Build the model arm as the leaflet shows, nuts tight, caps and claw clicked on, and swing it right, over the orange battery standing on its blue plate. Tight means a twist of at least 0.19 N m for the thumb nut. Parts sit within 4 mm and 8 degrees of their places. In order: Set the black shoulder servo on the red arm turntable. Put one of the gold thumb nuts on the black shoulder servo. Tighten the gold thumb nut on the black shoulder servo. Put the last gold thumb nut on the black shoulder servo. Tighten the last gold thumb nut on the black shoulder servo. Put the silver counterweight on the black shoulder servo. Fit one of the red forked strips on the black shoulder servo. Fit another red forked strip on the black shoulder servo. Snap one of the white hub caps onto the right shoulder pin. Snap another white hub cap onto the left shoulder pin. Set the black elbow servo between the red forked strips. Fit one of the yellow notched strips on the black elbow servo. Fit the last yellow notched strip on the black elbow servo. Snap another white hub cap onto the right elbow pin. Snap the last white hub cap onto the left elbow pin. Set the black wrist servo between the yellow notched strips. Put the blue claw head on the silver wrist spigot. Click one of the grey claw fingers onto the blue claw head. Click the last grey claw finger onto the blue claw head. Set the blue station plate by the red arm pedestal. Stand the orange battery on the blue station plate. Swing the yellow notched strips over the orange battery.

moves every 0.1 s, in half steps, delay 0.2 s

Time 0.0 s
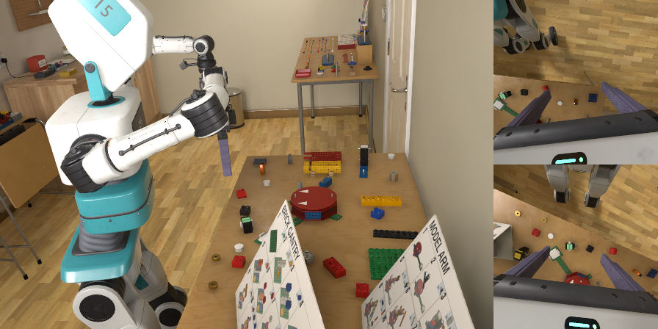C525 R471648562500600500491500600128e471581487 L456641658500600500490500600128e383573677

hold
B498500503
B494500511
B489500522
B483499533
L498500501 B477499543
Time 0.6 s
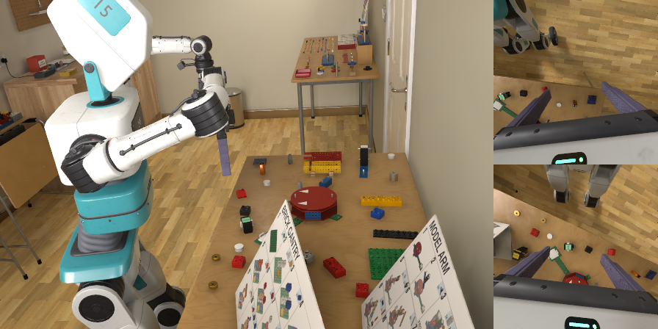C525 R469648564500600500489500599128e470581488 L452641660500600500488500599128e380573677

R498500501 L496500501 B473499551
B469499559
B466498565
L498498499 B463497571
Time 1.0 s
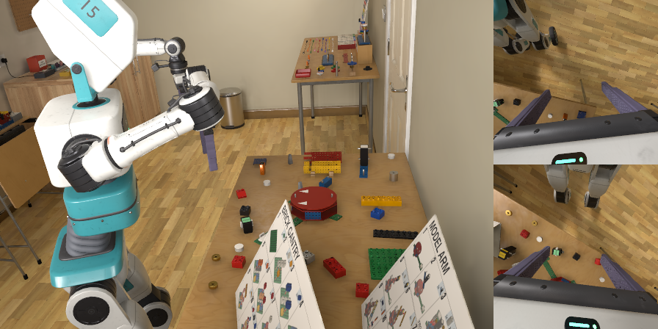C525 R455648575500600500475500597128e468581499 L424641667500600500474500597128e354573675

R498498499 B461497574
B460497576
B460497577
B461497576
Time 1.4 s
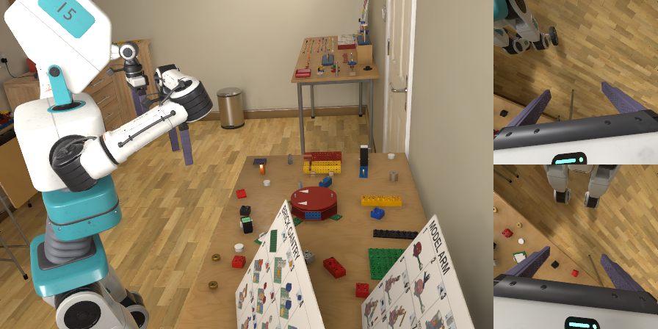C525 R430648588500600500454500589128e460581516 L380641670500600500453500588128e311573663

B462498573
B464498569
B467498564
B471498556
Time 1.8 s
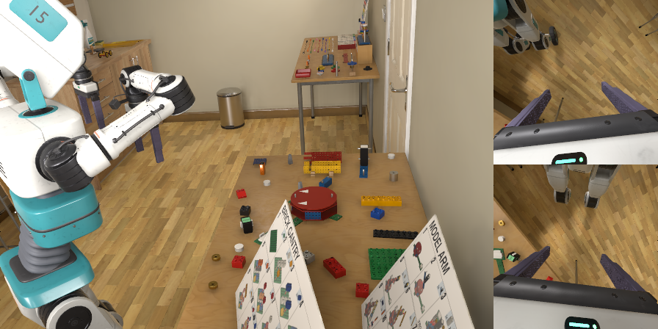C525 R402648595500600500435500576128e447581532 L334641664501600500434501575128e268574640

L502500501 B475499548
B479499539
R502500501 L502500501 B485500529
B491500518
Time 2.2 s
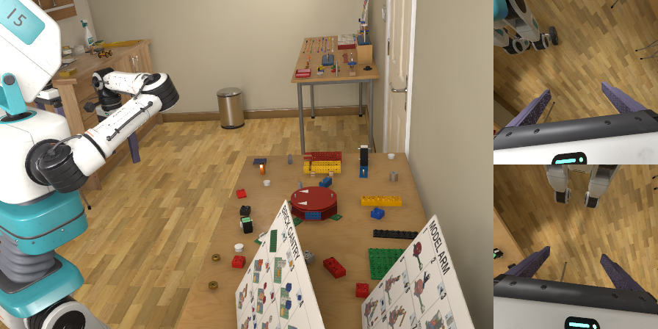C525 R382648596500600500423500564128e436581542 L303641652501600500423501563128e240574616

R504502501 L503500503 B497500508
R504502501 L503502503 B504500501
B514500499
B526500500
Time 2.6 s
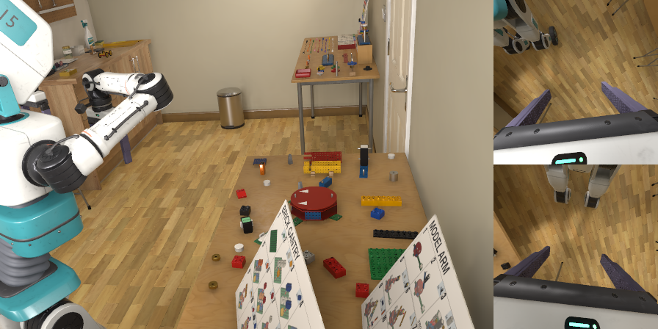C525 R376648596500600500420500560128e431581545 L295641648501600500420500560128e231573607

B536500501
B545500501
L502500501 B552500500
B558500500
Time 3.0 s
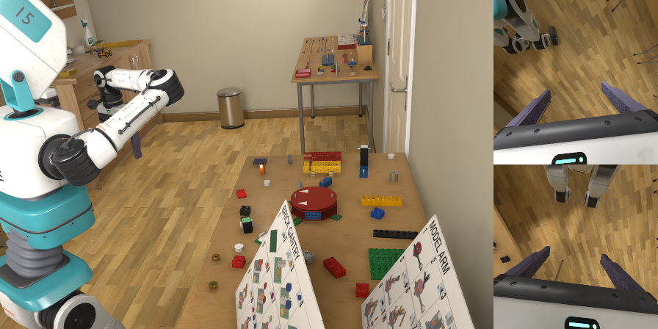C525 R384648606500600500420500560128e438581553 L303641658500600500420500560128e238573615

B562500500
B565500501
B565500501
B563500500
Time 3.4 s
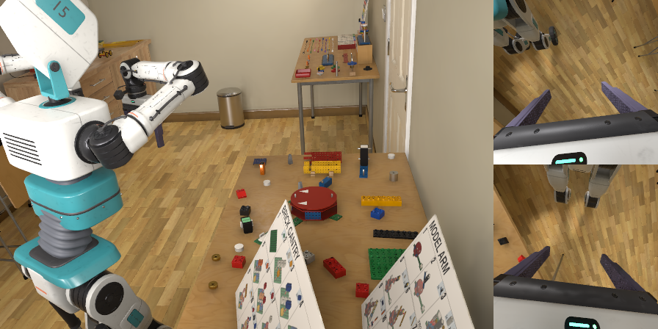C525 R400648627500600500420500560128e453581573 L319641680500600500420500560128e253573636

B560500500
B555500500
B547500500
B539500500
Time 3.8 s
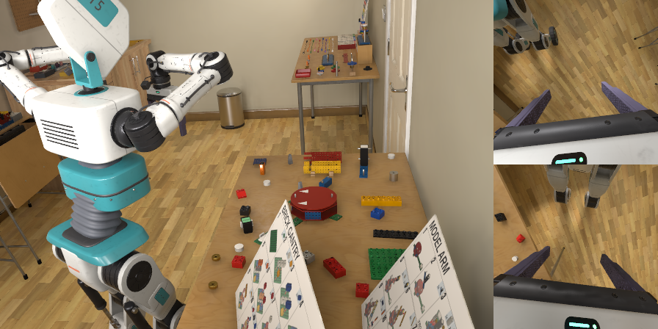C525 R416648650500600500420500560128e470581596 L335641702500600500420500559128e270573658

B530500500
B519500500
B508500500
B502500497
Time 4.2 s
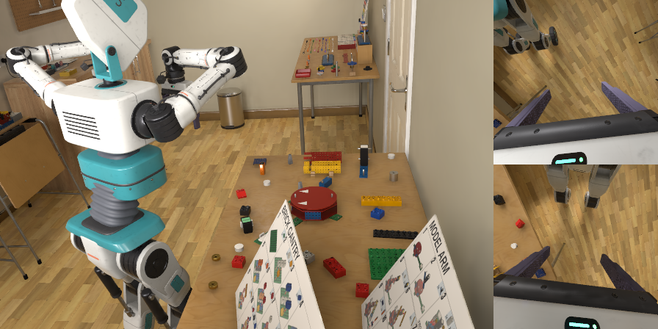C525 R426648663500600500420500560128e481581611 L345641715500600500420500559128e281573673

B502500490
B505500480
B508500471
B511500463
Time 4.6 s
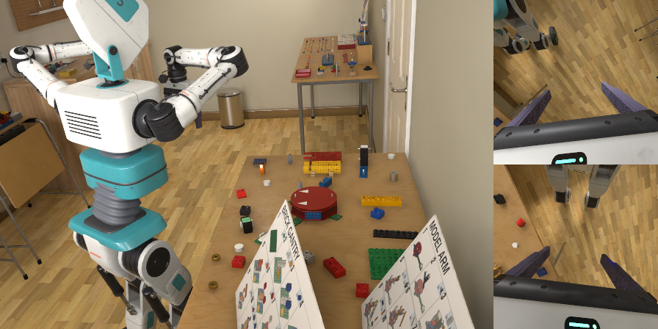C525 R428648662500600500421500562128e482581611 L348641717500600500421500561128e283573676

R501500498 L502500501 B513500455
R502500499 B514499448
B516499442
B517499436
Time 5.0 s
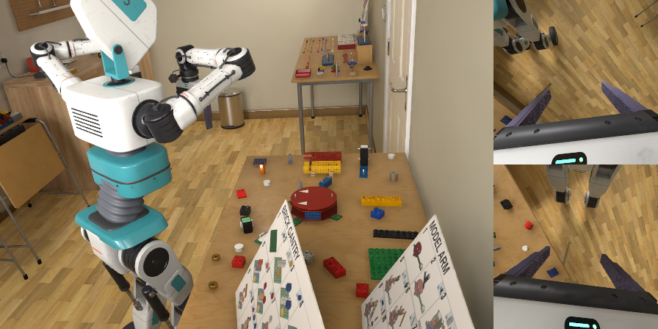C525 R441648659500600500430500571128e488581603 L368641723500600500429500570128e297573690

L502500501 B518499431
B520499427
B521499424
B521498421
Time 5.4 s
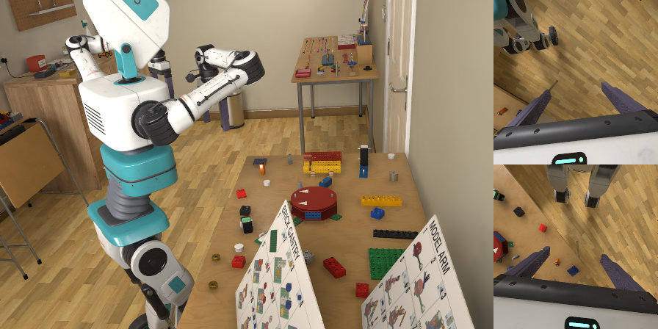C525 R460648650500600500445500584128e494581586 L402641728500600500445500583128e325572709

B521498420
B521498421
B521498422
B520499423
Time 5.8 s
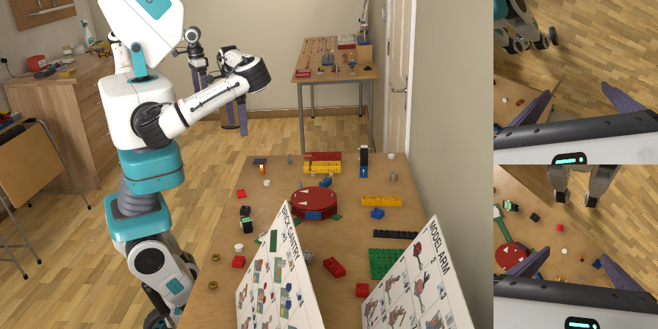C525 R480648635500600500468500595128e498581564 L443641724500600500467500594128e363572724

B519499426
B518499430
B518499434
B516499440
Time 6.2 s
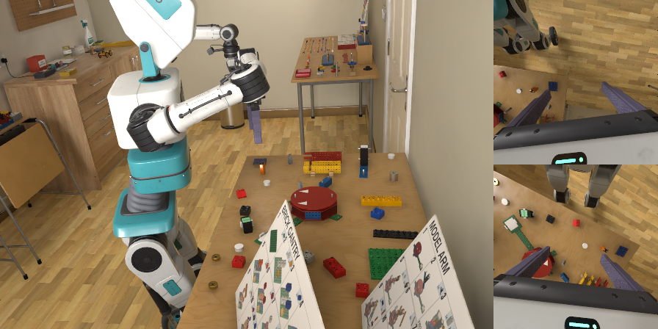C525 R495648616500600500491500600128e496581543 L480641711500600500490500599128e403572730

B514499447
B512499454
B510500461
L498500501 B508500469
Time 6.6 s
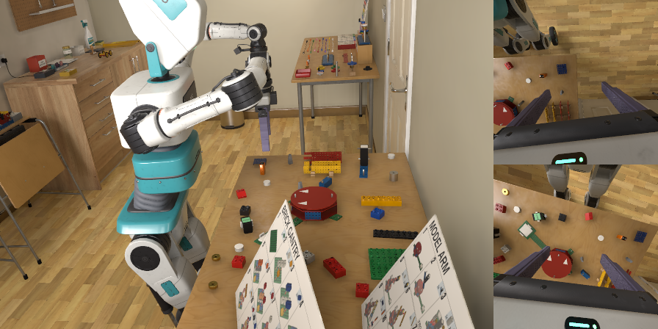C525 R504648599500600500508500600128e491581526 L506641696500600500508500600128e434572728

R499500502 B506500478
B504500487
R499500502 L499500502
L499500502
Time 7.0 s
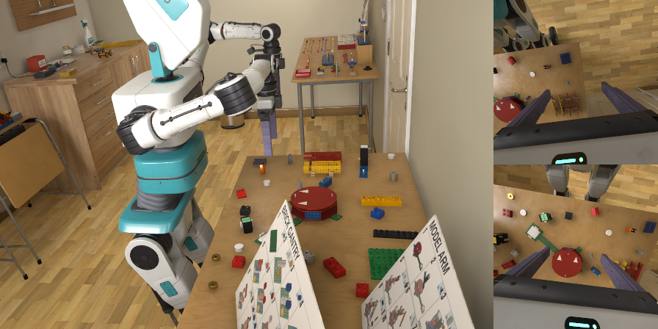C525 R507648591500600500517500599128e487581518 L516641687500600500516500599128e450573725

hold
hold
hold
R498506493510496503500 L524500511500498492460
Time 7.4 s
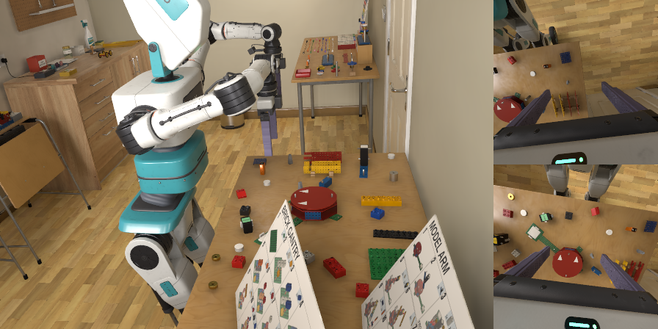C525 R507648591500600500517500598128e487581518 L517641687500600500517500599128e452573725

R492514485519494506460 L549498523500496479460
R486524471527492508460 L575496535501494469460
R479532460533490508460 L596490548503494461500
R474540442538490505500 L611484561506494454460
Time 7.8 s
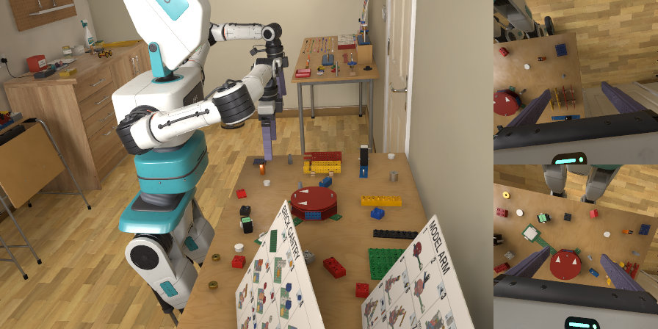C525 R506650588497599510514491599128e486584512 L524641690511599500514499599119e451575726

R470548426537492501500 L619474570507494448469
R467556415530496497460 L617464575510494447500
R467560409521500494460 L614458580514494448500e495532511
R468560405513502491460 L611450582516496446500e500530508
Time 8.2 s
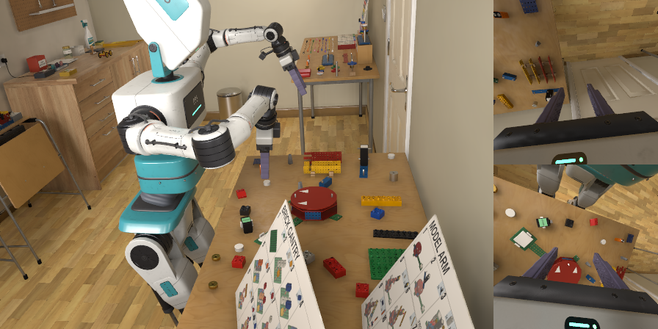C525 R499660574494593537508464593088e473599485 L549636704544590504508491599057e450583729

R466560404507502490460 L605442582519500445500e502538509
R463558401501500490477 L598436578523502446500e504538507
R459556400495500490500 L592432574527504445500
R458554397490498491500 L584430561531506447500
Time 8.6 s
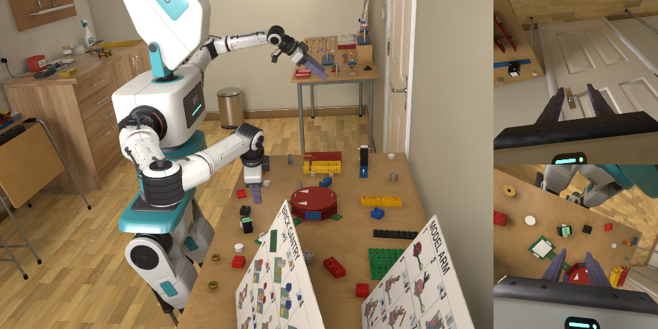C525 R492673553502589546505454589044e446610466 L573625722575565514501478598057e450590731

R454550396486496492500 L576428546534510450500
R450544395481492492500 L569432527540512451500e529590500
R445540393476488495500 L563438507545516455500e538594491
R443534393472484496500 L559446478548520458500
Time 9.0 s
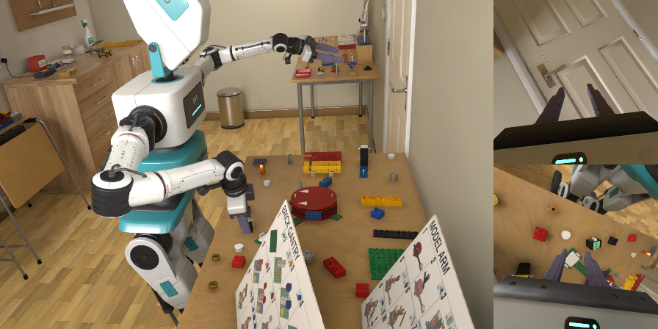C525 R482685530508592539500461592044e420610460 L590610734594528519494457590057e453601732

R444528395470480497500 L554456452551524463500
R449520405470478501500 L549472423554528468500
R457512422474478503500 L542486402554532473500
R471506443480482504500e475498505 L536506390554532479500
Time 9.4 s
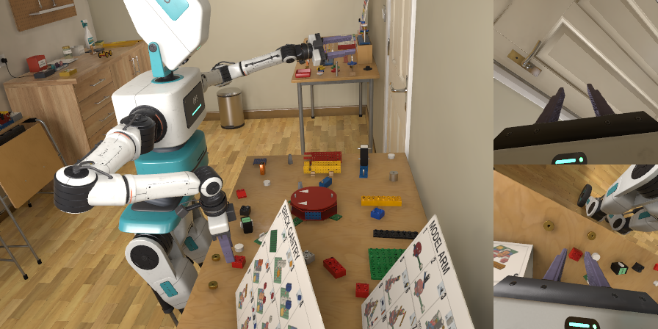C525 R469692507507598520486481597044e400606462 L602600727600494506491429570057e461619729

R478504462484486504500e489504503 L528516387551532484500
R485504474489488503500 L519522403540526491500
R489504480493490502500 L509522428529520494500
R489506482493494502500 L507526437524518497500
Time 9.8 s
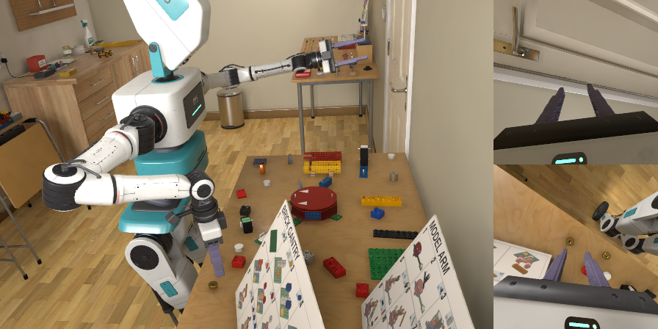C525 R462693496503600507473494596044e394605463 L610601703596483477492408539057e470622725

R490504484493494502500e509468498 L508526438526518497500e511494493
R490504486493494502500e517450499 L506534426530520499500e524492489
R489506488495494503500e521446498 L504544418534522498500e527490487
R492508491495494503500e523454499 L502550411536524498500
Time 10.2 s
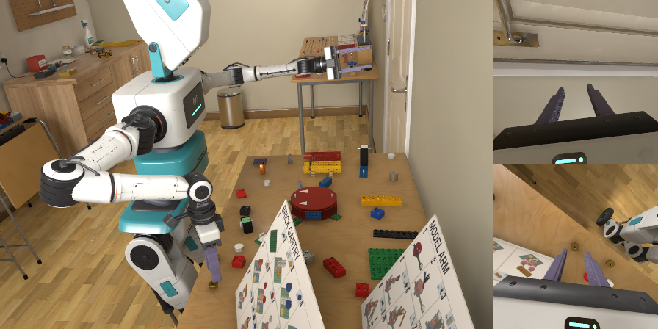C525 R460694492501600502468498595044e393603464 L611607688591486461494402520057e474620723

R497512497498496501500e515480498 L499566401542528500500
R500512500500498500500e507496498 L495580392549534502500
L490590397553534506500
R500502500 L487596406554532508500
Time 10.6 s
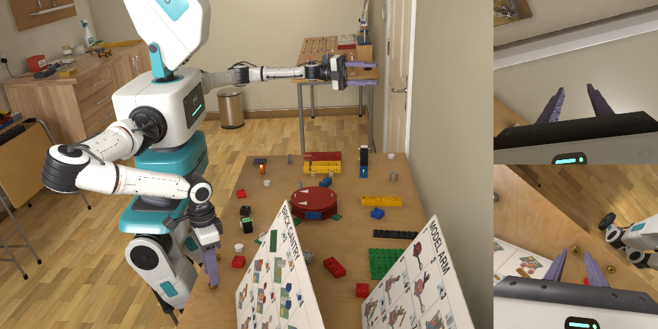C525 R459696491500600500465500594044e397595463 L611620667581501441494401490057e481618719

L481600419554532508500
L478598435553532510500
L477596451555530511500
L476592468557526511500
